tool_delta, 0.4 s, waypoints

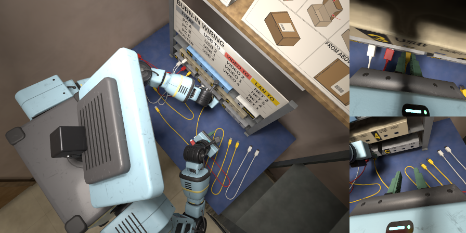R 204 1021 199, 58 65 49, 66 -2 -75, 33. L 215 1109 432, 38 87 32, 65 0 -76, 13. Base. Camera 1166, 0 96 28, 100 0 0

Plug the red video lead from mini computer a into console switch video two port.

R500501501499500501500 L495499500500501500511 B500500500
